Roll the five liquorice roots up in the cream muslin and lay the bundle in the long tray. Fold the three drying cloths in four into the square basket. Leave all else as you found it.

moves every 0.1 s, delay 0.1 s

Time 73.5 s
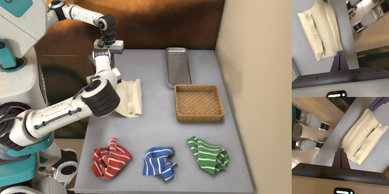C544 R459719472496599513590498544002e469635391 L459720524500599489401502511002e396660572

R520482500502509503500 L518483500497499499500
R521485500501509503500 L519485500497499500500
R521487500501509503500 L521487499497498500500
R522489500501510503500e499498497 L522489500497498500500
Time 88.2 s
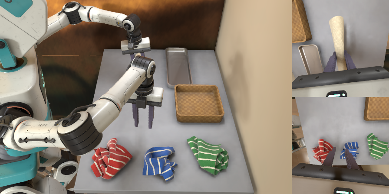C544 R498701424500600500598500482040e461633358 L494717524514599500401514498030e417655556

hold
L500499500
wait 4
L499500500
R500500499 L496500501 B502500497
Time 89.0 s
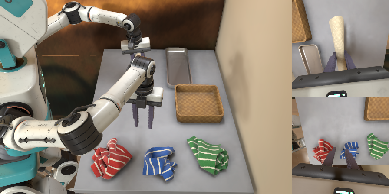C544 R498701424500600500598500482040e461633358 L494717524514599500401514498030e417655556

R499500497500501500500 L494500502500499500500 B504500493
R500500494 L492500502 B507500490
R499500494500501500500 L488500503500499500500 B509500488
R499500495500502500500 L485500505500498500500 B510500485
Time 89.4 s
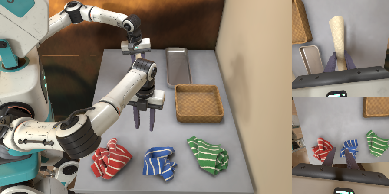C544 R500701420500600500598500479040e460634356 L495717522514599499401514499030e419655557

R499500495 L482500507500497501500 B512500483
R499500494 L479499508500497501500 B513500481
R499501495500501501500 L478500509500497501500 B514499479
R499500497 L476500511500497500500 B514499478
